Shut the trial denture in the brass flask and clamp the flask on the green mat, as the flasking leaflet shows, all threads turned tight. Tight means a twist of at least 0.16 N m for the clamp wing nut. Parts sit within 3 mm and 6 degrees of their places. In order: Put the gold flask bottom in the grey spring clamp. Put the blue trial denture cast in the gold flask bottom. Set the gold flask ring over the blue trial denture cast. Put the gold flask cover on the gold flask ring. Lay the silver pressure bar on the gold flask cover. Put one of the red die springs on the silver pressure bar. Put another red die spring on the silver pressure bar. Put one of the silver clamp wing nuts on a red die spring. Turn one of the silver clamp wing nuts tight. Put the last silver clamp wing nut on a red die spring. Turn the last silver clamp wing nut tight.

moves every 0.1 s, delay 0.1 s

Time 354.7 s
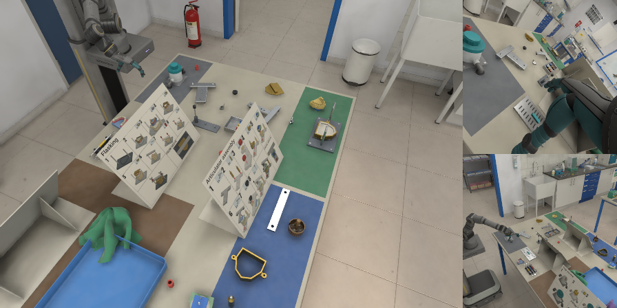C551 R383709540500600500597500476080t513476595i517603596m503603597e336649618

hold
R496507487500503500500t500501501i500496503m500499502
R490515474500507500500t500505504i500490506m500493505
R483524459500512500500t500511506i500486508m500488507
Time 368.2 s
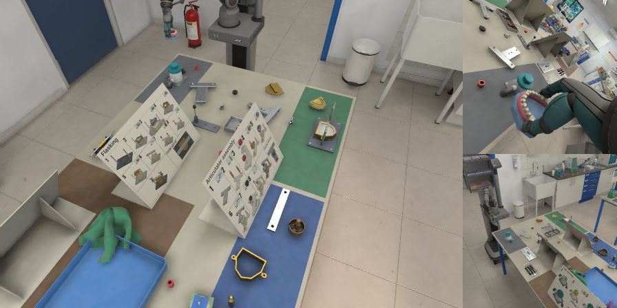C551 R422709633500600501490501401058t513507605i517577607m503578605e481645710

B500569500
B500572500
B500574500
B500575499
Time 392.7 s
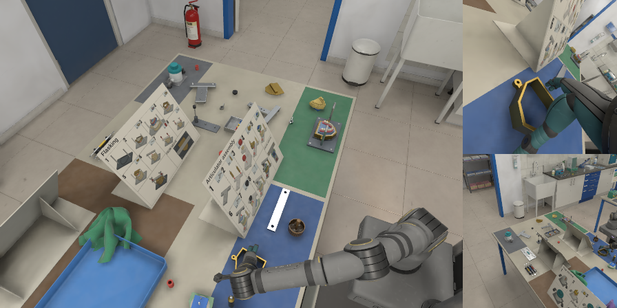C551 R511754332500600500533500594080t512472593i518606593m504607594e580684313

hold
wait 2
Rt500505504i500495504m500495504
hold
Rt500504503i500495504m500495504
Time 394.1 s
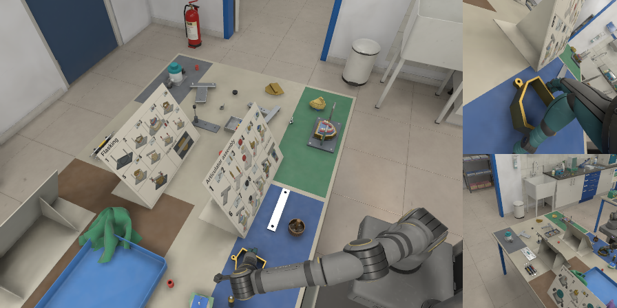C551 R511754332500600500533500594080t512483600i518600598m504594604e580684313

Rt501503501
Rt501503501
Rt500503502
hold
Rt500503502
Rt500506502
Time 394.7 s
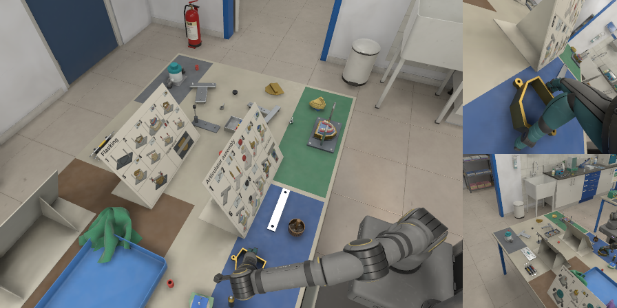C551 R511754332499600500533500594080t513487602i518600598m504594603e580684313

Rt500506502
hold
Rt500503501i500496502m500498501
Rt500515503i500489504m500493501
Rt501527503i499483506m500489502
R500495501t501530502i500482505m500489501
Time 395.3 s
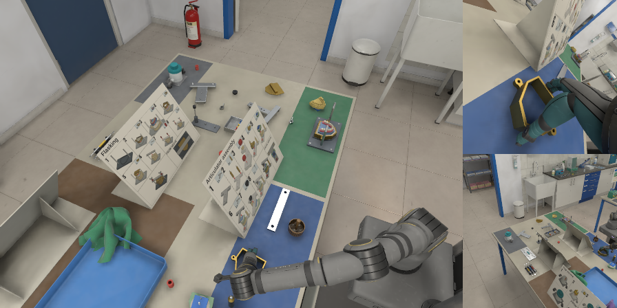C551 R511754332499600500533500594080t512493604i518597599m503592604e580684313

R500487501m500489501
R500472501500498500500t501524501m500489501
R501454501500496500500
R501440504500493500500
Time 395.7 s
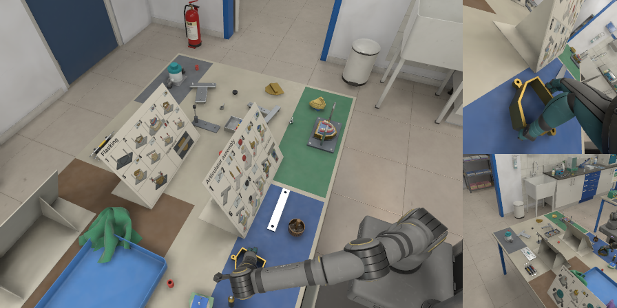C551 R511750332499600500533500595080t513497605i518594600m503591604e581681313

R501433511500489500500
R502433522500487500500
R503437535500486500500
R504444544500487500500
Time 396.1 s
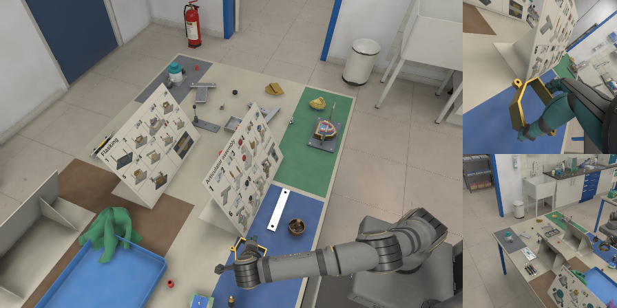C551 R511730335499600500521501598080t513496605i518595600m503591604e587669316

R505451548500489499500
R506458546500491499500
R507464542500492500500
R506472534501494500500
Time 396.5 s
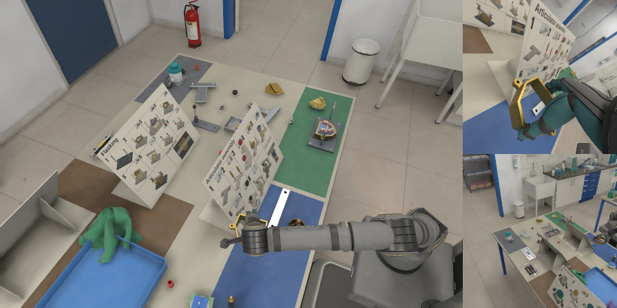C551 R513714350500600499509501600080t513496605i518595600m503591604e592660322

hold
R502491510
hold
hold
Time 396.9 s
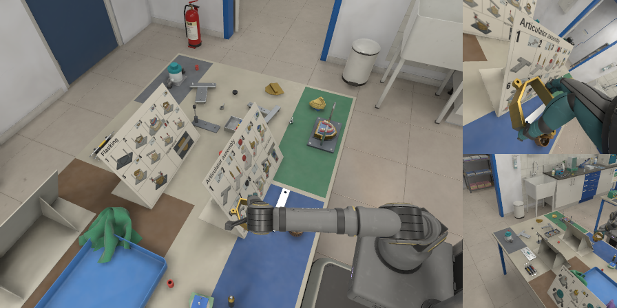C551 R514709356500600500505500600080t513496605i518595600m503591604e593658323

hold
hold
B500497500
B499492500
B498486500
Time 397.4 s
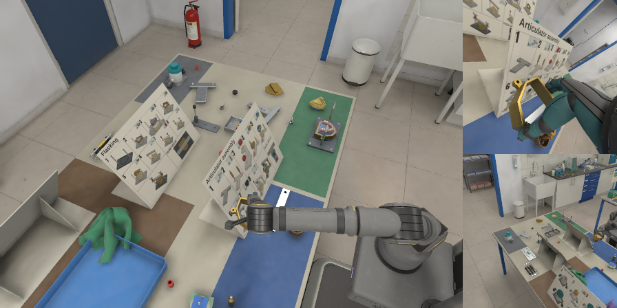C551 R514709357500600500505500600080t513496605i518595600m503591604e594658325

B497480500
B496474501
B496469501
B495463501
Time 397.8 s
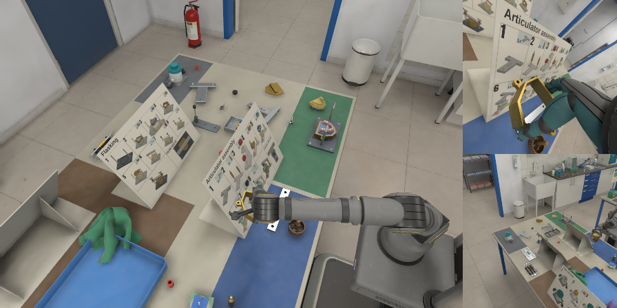C551 R520709366500600500505500600080t513496605i518595600m503591604e600658333

Ri499486504m500488501 B494458500
B493452500
B493448501
B493444501
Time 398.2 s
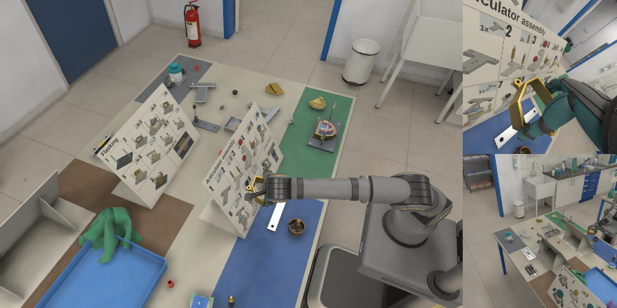C551 R530709382500600500505500600080t513496605i517595600m503591604e610658349

B492440501
B491436501
Rt500525501 B491432501
B491429501
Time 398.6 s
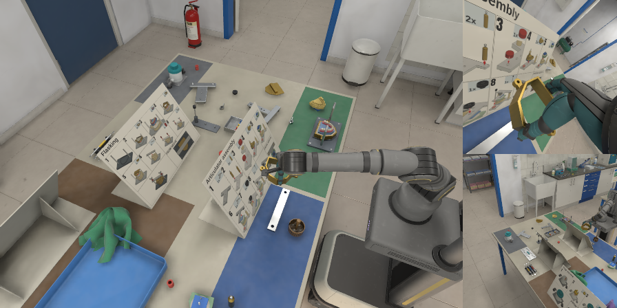C551 R543709404500600500504500600080t513496605i517595600m503591604e623658371

B490427501
B490426501
B490424501
B490423501
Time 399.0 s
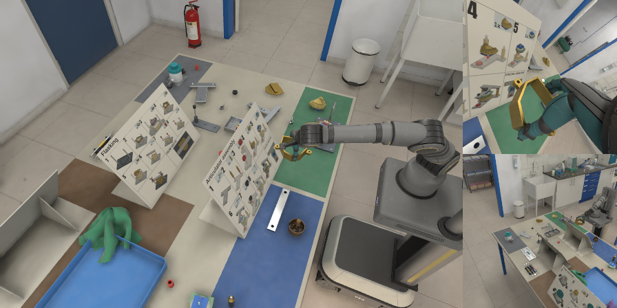C551 R559709430500600500504500600080t513496605i517595600m503591604e639658397

B489422501
Rt499525501 B489422502
B489422502
B490423501
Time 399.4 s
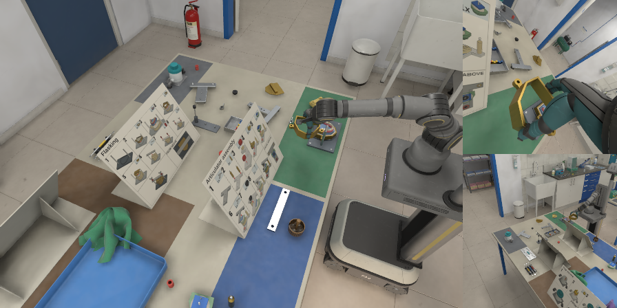C551 R576709457500600500504500600080t512496605i517595600m503591604e656658425

B490424501
B490426501
B490429501
B491432501
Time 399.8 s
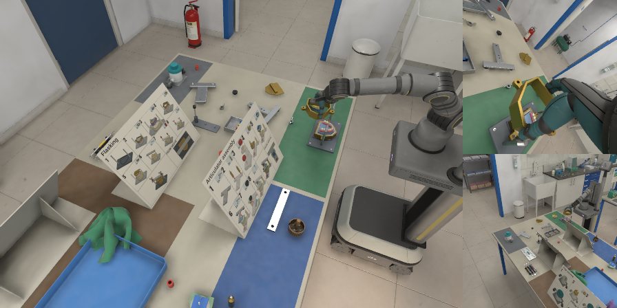C551 R592709483500600500503500600080t512497605i517595600m503591604e672658451

B491434501
B492438501
B492442501
R500499500i500487504m501488502 B493446501
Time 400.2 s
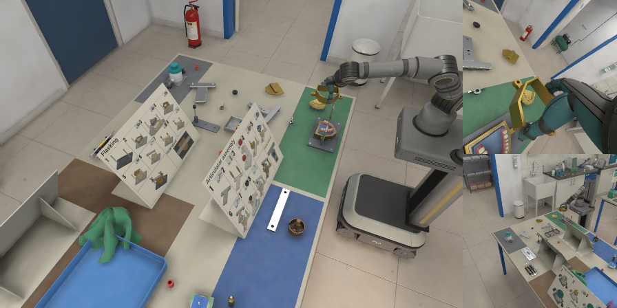C551 R605709505500600500503500600080t512497605i517595600m503591604e685658473

B493450501
B494455500
B494461500
B495466501
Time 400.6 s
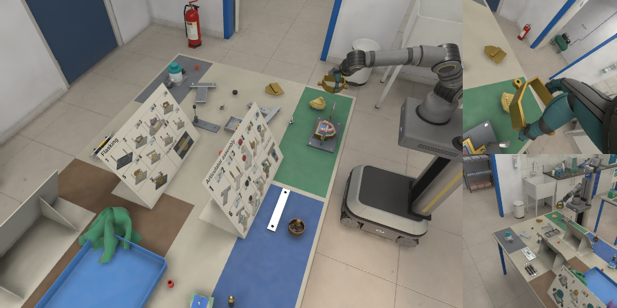C551 R615709521500600500503500600080t512497605i518595600m504592604e695658489

B496471501
B497477500
B498483500
B499490500
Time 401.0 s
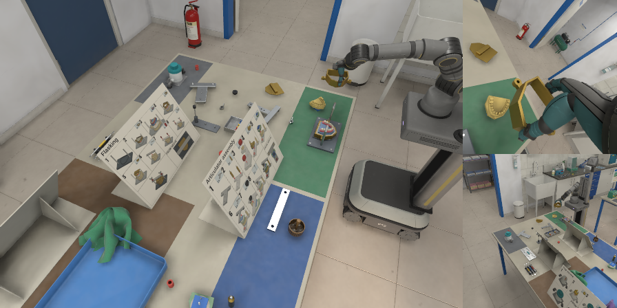C551 R620709530500600500503500600080t512497605i518595600m504592604e700658498

B499495501
Rt501524501m500487501 B500497504
B502493511
B504488519
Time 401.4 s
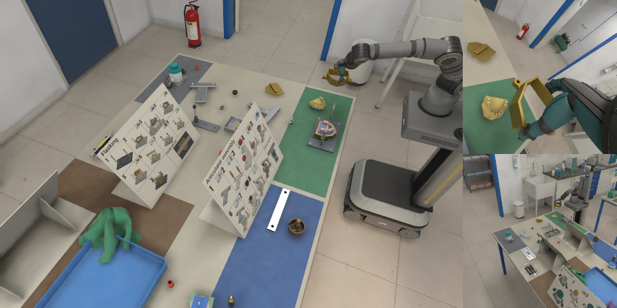C551 R620709529500600500501500600080t512497605i518595600m504592604e701658499

B506482528
B507477537
B509472546
B511468553
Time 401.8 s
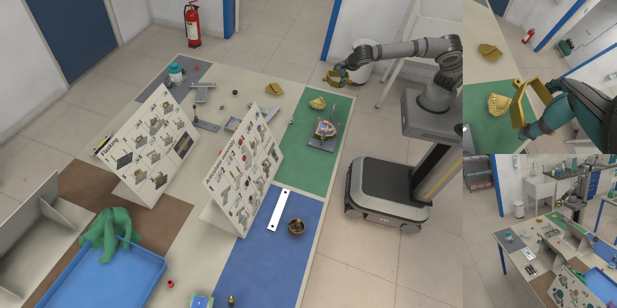C551 R620709525500600500491500600080t512497605i518595600m504592604e704658503

B513463560
Rt502524501 B514459566
B515456572
B517453576
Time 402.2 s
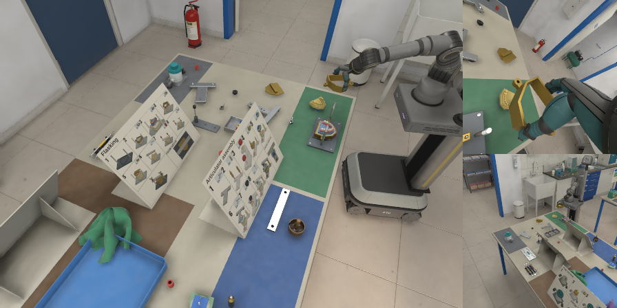C551 R621709517500600500473500596080t513497605i518595600m504592604e707658511

B518450581
B519448584
B519448586
B520447587
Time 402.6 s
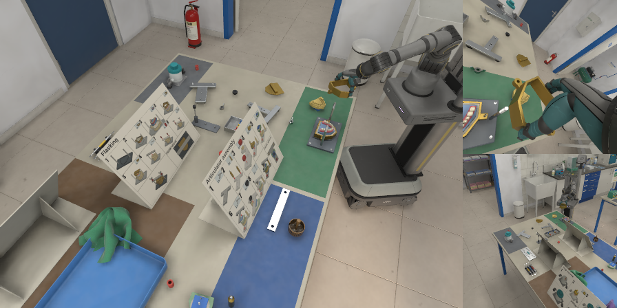C551 R623709507500600500451500587080t513497605i518595600m504591604e708658522

B520446588
B520446588
B519448586
B519450583
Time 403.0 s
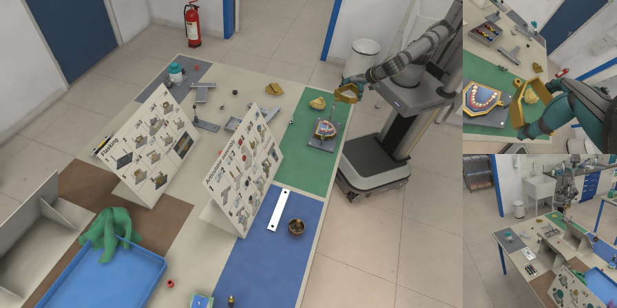C551 R629709498500600500431500573080t513497605i518595600m504591604e708658533

B518451580
Rt500524502i500487504 B517453576
B515457571
B514461565
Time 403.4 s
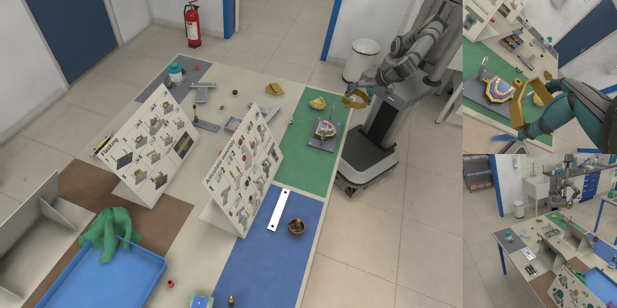C551 R635709491500600500417500556080t513496605i518595600m504591604e705658542

B512464558
B510468551
B509473543
B507478535
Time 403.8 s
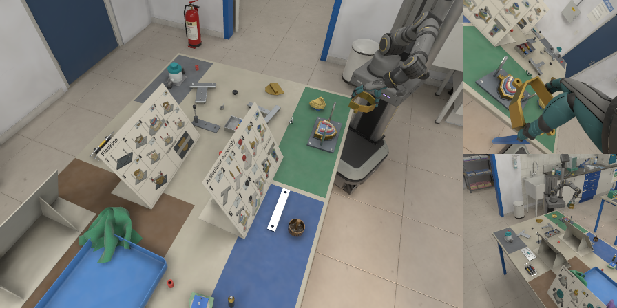C551 R640709487500600500410500543080t513496605i518595600m504591604e702658548

B505483527
B503489518
B502495509
hold
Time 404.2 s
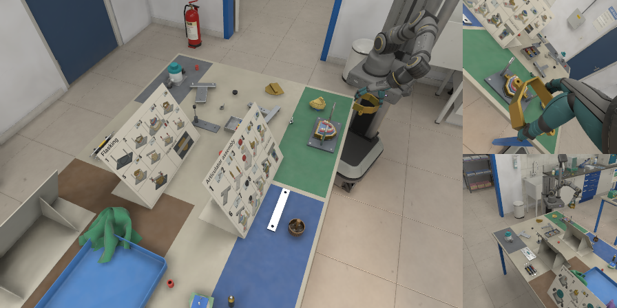C551 R642709486500600500407500538080t513496605i518595600m504591604e700658550

Rt499525502i500488504
hold
hold
R486500500500498500500
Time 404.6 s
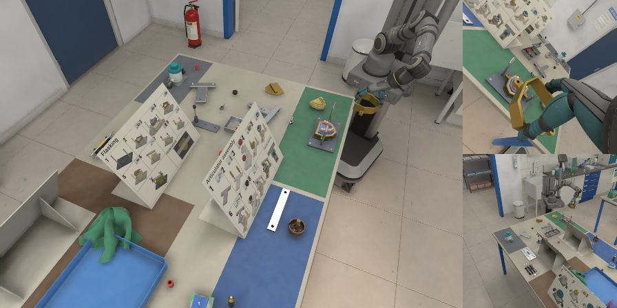C551 R643709486500600500407500538080t512496605i518595600m504592604e700658550

R471502500500495500500
R453504500499493500500
R442505501499491500500
R436508504499490500500
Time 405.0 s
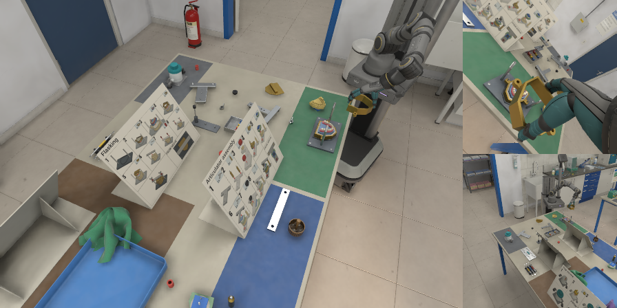C551 R631711485500600500405501532080t512496605i518595600m504592604e695659548

R435513506499490500500
R443525507499491500500
R455536506499493500500
R472544504
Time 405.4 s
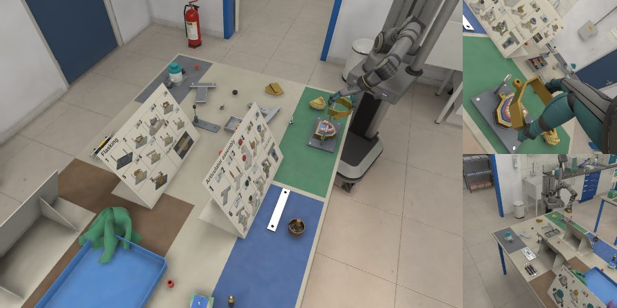C551 R613718487501600499402501522080t512496605i518595600m504592604e686663546

R485545503
R495540502m499486502
R498533501
R500526501
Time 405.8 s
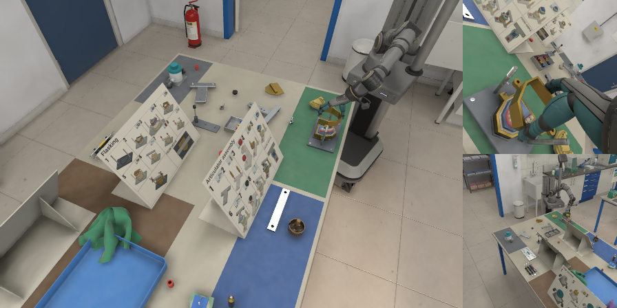C551 R609731487501600499402501520080t512496605i518595600m503592604e684666544

R500521500
R500514501
hold
hold
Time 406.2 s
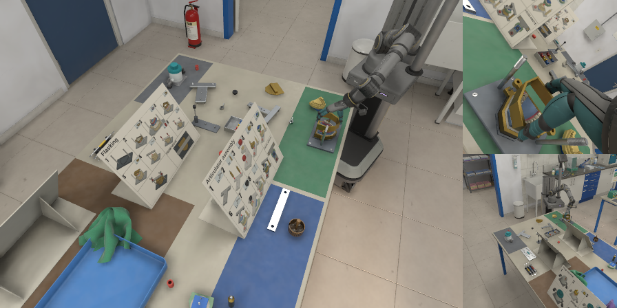C551 R609737487501600499402501520080t512496605i518595600m503592604e684668542

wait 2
R500500500499500500500
R500502500t501524502
R500504500
R500504500
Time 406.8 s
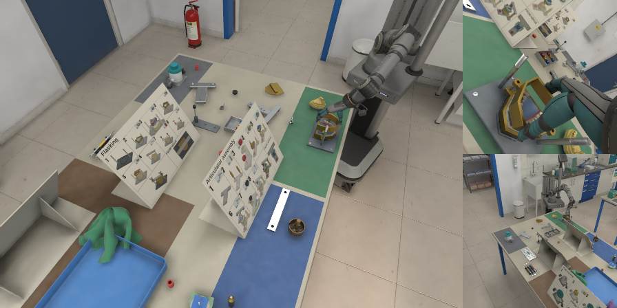C551 R609738487501600498402501520080t512496605i518595600m503592604e684669542

R500504501
R500503501
R500504501
R500504500
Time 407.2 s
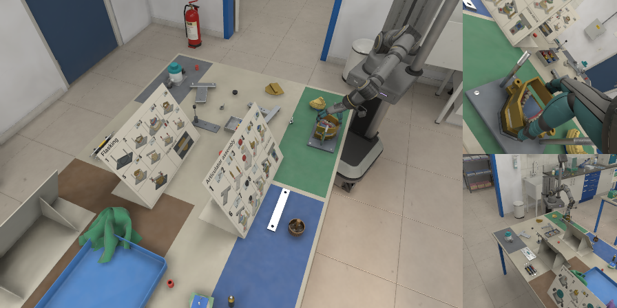C551 R609740487501600498402501520080t513496605i518595600m503592604e684669542

R500507500
R500508501
R499508501
R499506501
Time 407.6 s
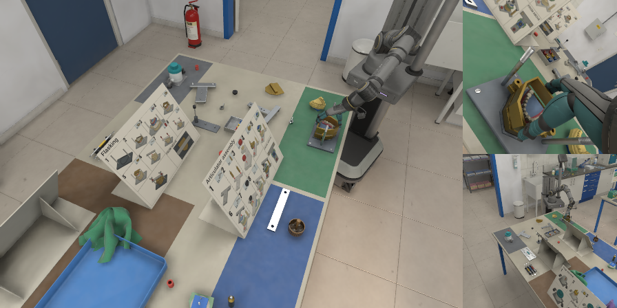C551 R609743487501600498402501520080t513496605i518595600m503592604e684670541

R499504501
R500502501
hold
hold
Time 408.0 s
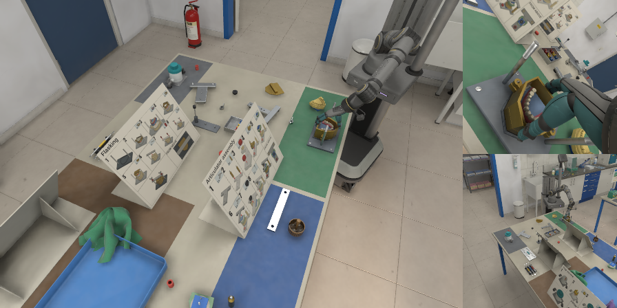C551 R609744487501600498402501520080t513495605i518596599m503592604e684671541

R500501500t500518502i500491503m501489501
Rt500506501i500497501m500496501
Rt500499500i500501500m500501500
Rt500499500i500501499m500501499
Rt500499500i500501499m500502499
Rt501500500i500502498m500502498
Rt500497499i500506496m500505497
Rt500486492i500512491m500508494
Rt504483490i500509494m500505497
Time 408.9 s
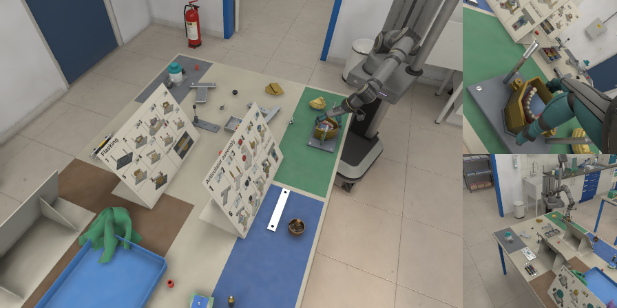C551 R609745487501600498402502520080t513490603i518602595m503597601e684671541

Rt499490494i500504498
Rt499497498i500498502
Rt498501501i500496503
Ri500496503
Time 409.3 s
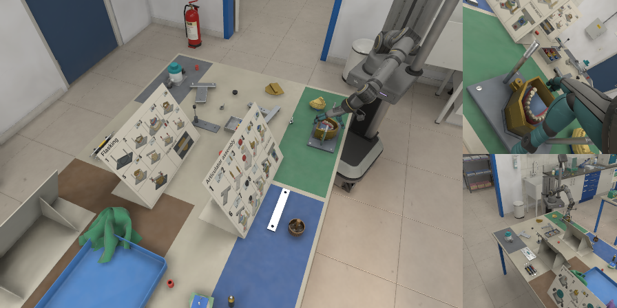C551 R609745487501600498402501520080t513477597i517607592m503601599e684671541

Ri500496503
Ri500496504
Ri500496503
R499497501
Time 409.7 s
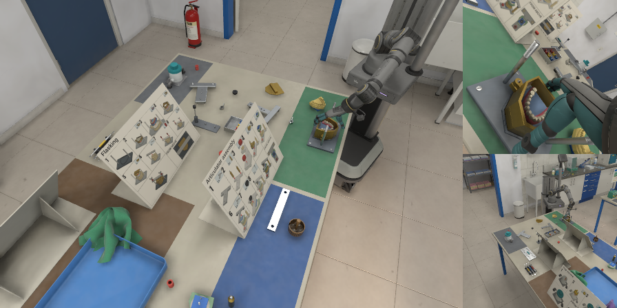C551 R609745487501600498402501520080t513478597i517603596m503601599e684671541

R499488501
R499475501
R500460501
R500450501
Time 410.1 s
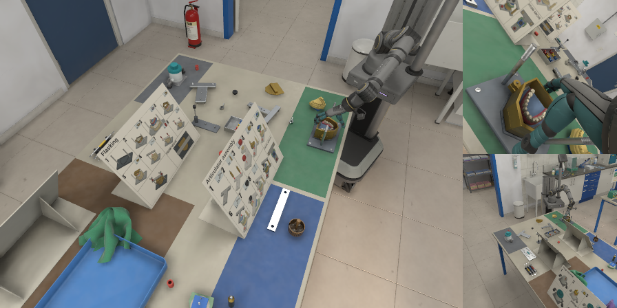C551 R609740487501600498402501520080t513478597i517600597m503601599e684669542

R500447501
R499451501500500500500
R499466501
R499481501
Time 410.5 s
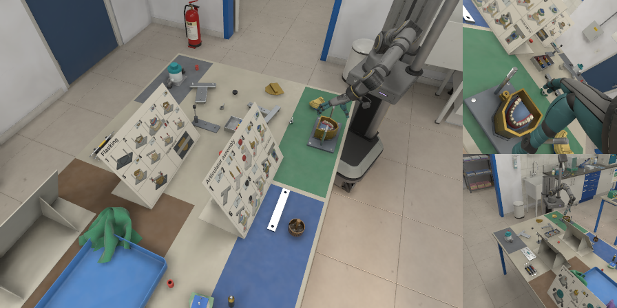C551 R609724487501600498402501520080t513478597i517600597m503601599e685664546

hold
hold
hold
hold
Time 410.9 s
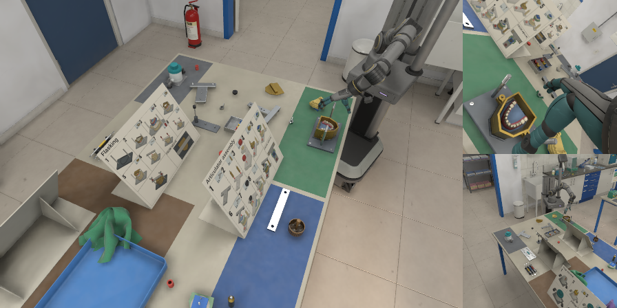C551 R609721487501600498402501520080t513478597i517600597m503601599e684664546

R488501509500498500500t500505503i500494504m501494504
R476502520500496500500t500511506i500489507m501488506
R461503533500493500500t500511506i500488507m500487506
R453504542500492500500t500509504i500486505m500487503
R450505548500491500500t500510502i500487502m500489501
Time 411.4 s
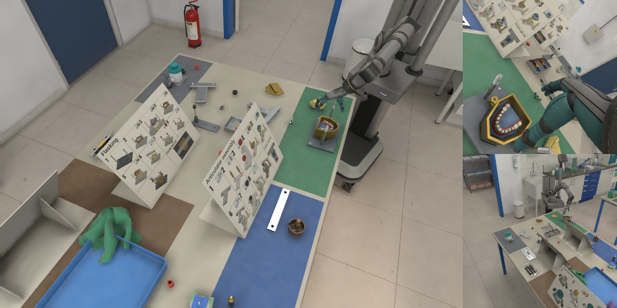C551 R602722493501600498401501515080t512488603i517589604m504589605e681661549

R450506551500491500500t500512502i500490501m500488500
R452505553500490501500t500509501i500490500m500488500
R453505556500491501500t500503500i500489500m500488500
R456505558500491501500t500500499i500490500m500488500
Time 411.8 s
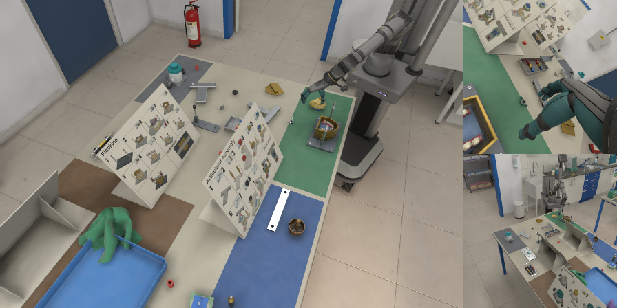C551 R586724509501600498400501505062t512500605i517575606m504574605e673658556

R458505559500491500500t500505500i500490500m500489500
R461505561500490500500t500511500i500496500m500495500
R463505562500490501500t500512500i500495500m500496500
R466505564501490501500t500511500i500496500
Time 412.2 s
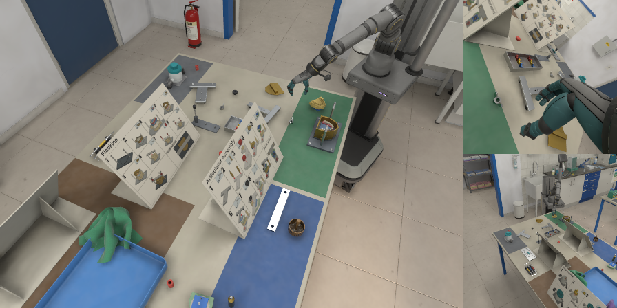C551 R573726528501600499400501494044t512506605i517565606m504563605e665655565

R468505565501491501500t500502500i500498500m500499500
R471505566500491500500t501506499i500493498m500497499
R473505567500491500500t500502500i500499500m500499500
R476507566500490500500t500505500
